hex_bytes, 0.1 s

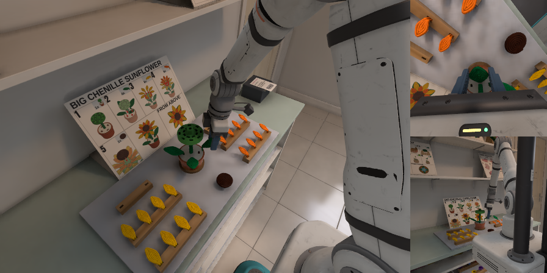R 35 523 494, -11 99 -2, 12 -1 -99, 39. Base. Camera 644, 1 71 70, 100 -2 0

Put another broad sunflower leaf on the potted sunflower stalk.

7DF80180F8017F27FAFFF800800800
